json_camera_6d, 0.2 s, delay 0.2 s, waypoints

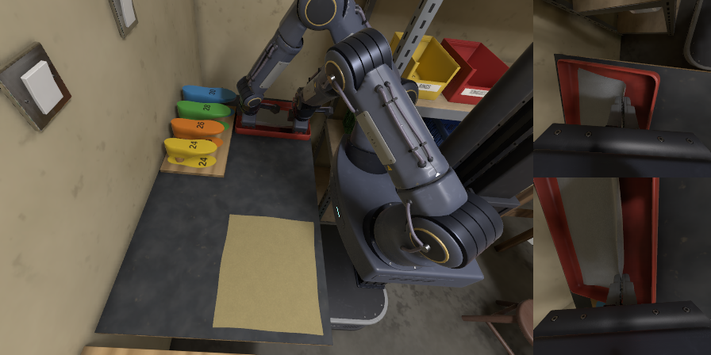R -64 -217 963, -7 19 98, -9 98 -19, 2. L 114 -198 972, -7 19 98, -8 98 -20, 2. Base. Camera 1414, 10 -62 -78
{"right": {"position": [-0.064, -0.217, 0.963], "rotation": [0.994, 0.099, 0.048, -0.088, 0.977, -0.193], "gripper": 0.002}, "left": {"position": [0.114, -0.198, 0.972], "rotation": [0.994, 0.095, 0.048, -0.084, 0.977, -0.198], "gripper": 0.002}, "base": [0.000, 0.000, 0.000]}

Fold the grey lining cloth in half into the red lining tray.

{"right": {"position": [-0.064, -0.215, 0.962], "rotation": [0.994, 0.091, 0.056, -0.078, 0.977, -0.201], "gripper": 0.022}, "left": {"position": [0.114, -0.196, 0.972], "rotation": [0.995, 0.089, 0.053, -0.076, 0.975, -0.207], "gripper": 0.021}, "base": [0.000, 0.000, 0.000]}
